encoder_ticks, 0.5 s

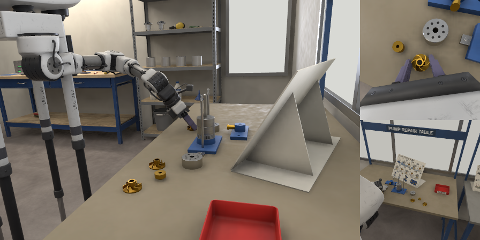R joints -104 90 103 123 -47 -70 99, 612 371 17, 37 45 -82, 78 -63 0, 45. Torso joints 650. Base. Camera 1200 -474 322, -59 76 -26, 80 60 -5
865,3072,3223,3448,1512,1255,3178,45,650,0,0,2048

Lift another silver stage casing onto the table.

858,3089,3204,3456,1484,1257,3195,58,650,0,0,2048
